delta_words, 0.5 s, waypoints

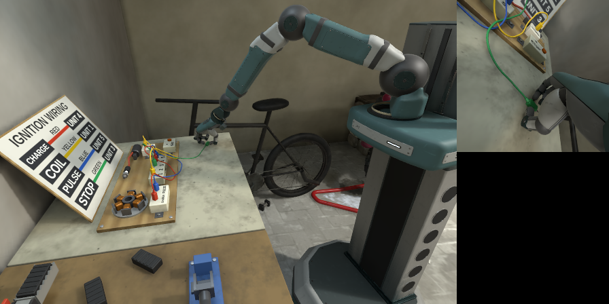R -116 505 1023, 4 99 17, -97 0 24, 10, tips 17 29 106, 17 65 108, 6 43 74. Base. Camera 1327, -2 47 88, 100 5 0

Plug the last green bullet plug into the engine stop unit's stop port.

R down 4 tipaway 2 ccw 2 close 8t501505499i501494499m500500500 B500500500
